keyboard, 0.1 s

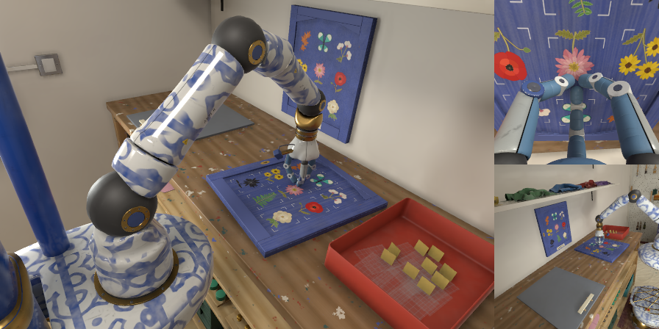R 174 549 794, -1 100 1, 1 -1 100, 7, tips 0 -12 147, 10 6 146, -10 6 146. Base. Camera 593, 2 53 85, 100 -3 0

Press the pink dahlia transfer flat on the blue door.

> a2 f1 s4 k1 e1
